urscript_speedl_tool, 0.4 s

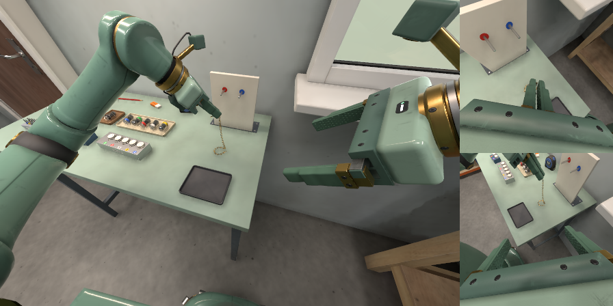R 125 171 171, -49 73 48, 59 -13 80, 110. L -40 229 360, 57 78 27, 42 1 -91, 5. Camera 1237, 0 74 68, 100 0 0

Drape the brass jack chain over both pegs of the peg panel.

speedl(in_tool([0.000, 0.000, 0.000, 0.00, 0.00, 0.00]), a=5) # right
rq_move(0) # right
speedl(in_tool([0.215, -0.003, -0.097, 0.23, 0.06, -0.25]), a=5) # left
rq_move(255) # left
